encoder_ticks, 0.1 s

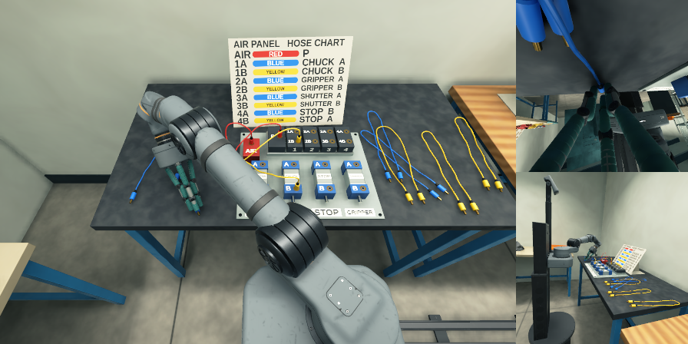R joints -43 1 71 46 -39 136 113, 359 356 20, -64 -32 -70, 70 -61 -36, 17. Torso joints 715. Base. Head 0 55. Camera 12 168 689, 57 0 -82, 0 -100 0
1555,2056,2859,2568,1599,3599,3336,17,715,0,0,2048,2047,2674

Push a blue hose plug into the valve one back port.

1539,2071,2776,2662,1631,3525,3366,0,715,0,0,2048,2047,2674
